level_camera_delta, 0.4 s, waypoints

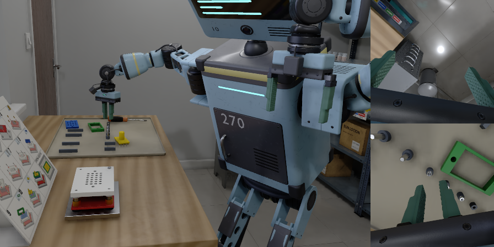R -344 412 1575, 0 100 -1, -90 1 43, 23. L 239 154 704, 0 100 0, 70 0 -72, 110. Base. Camera 491, 1 26 96, 100 -5 0

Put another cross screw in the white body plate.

R482506579501464499500 L500500500 B500500500
